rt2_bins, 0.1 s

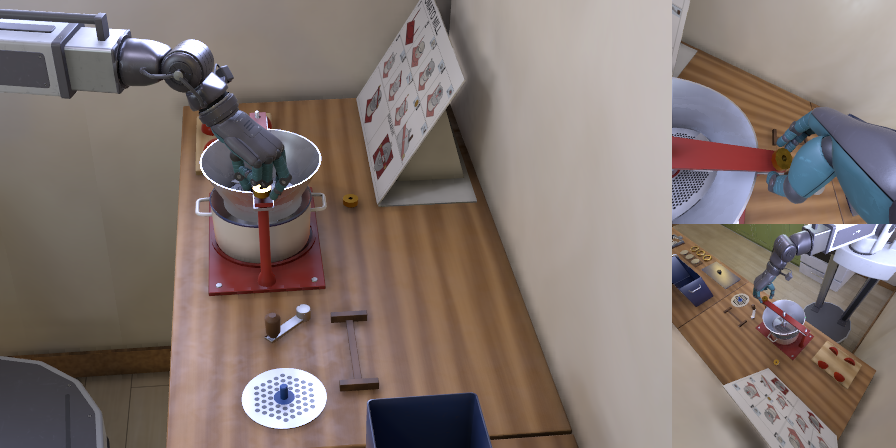R 644 -257 201, -1 1 -100, 82 -57 -2, 37, tips 15 22 122, 23 73 123, 7 73 123, -8 32 78, -18 32 70. Base. Camera 460 -1678 1142, 17 80 -58, 98 -21 0

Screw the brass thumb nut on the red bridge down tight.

0 128 128 128 128 128 171 154 128 128 128 128 128 128 128 128 128 128 128 128 128 128 128 128 128 128
